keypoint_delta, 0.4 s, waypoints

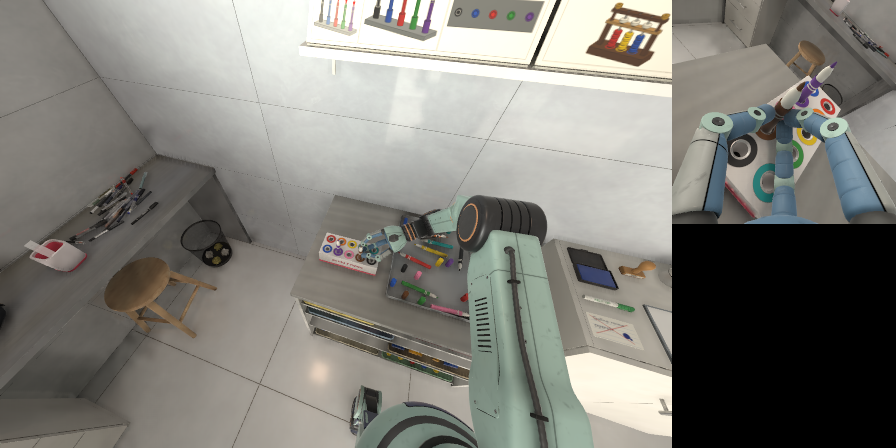R 97 686 410, -89 42 -17, -18 1 98, 7, tips 0 -19 146, 7 5 146, -6 4 147. Base. Camera 787, 0 79 61, 100 0 0

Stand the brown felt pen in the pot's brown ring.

R499500500506500463493501537t500486500i519510500m483509500 B500500500
